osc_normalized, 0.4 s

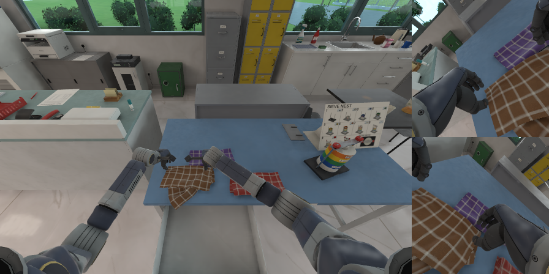R 595 4 887, -1 5 -100, 100 8 0, 29, tips 15 25 124, 21 69 125, 4 69 126, -13 70 122, -28 72 109. L 597 210 887, -1 -5 -100, -100 9 0, 30, tips 15 -24 124, 21 -70 125, 4 -69 125, -13 -70 121, -27 -72 109. Base. Head 0 44. Camera 116 1 1563, 72 0 -70, 0 -100 0

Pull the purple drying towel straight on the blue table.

[0.031, -0.032, 0.013, 0.000, 0.000, 0.000, 0.36, 0.000, 0.000, 0.000, 0.000, 0.000, 0.000, 0.000, 0.009, 0.000, 0.000, 0.008, 0.000, 0.000, 0.000, 0.000, 0.022, -0.029, 0.012, 0.000, 0.000, 0.000, 0.37, 0.000, 0.000, 0.000, 0.000, -0.007, 0.000, 0.000, 0.000, 0.000, 0.000, -0.007, 0.000, 0.001, -0.006, 0.000, 0.000, 0.000, 0.000, 0.000, 0.000]
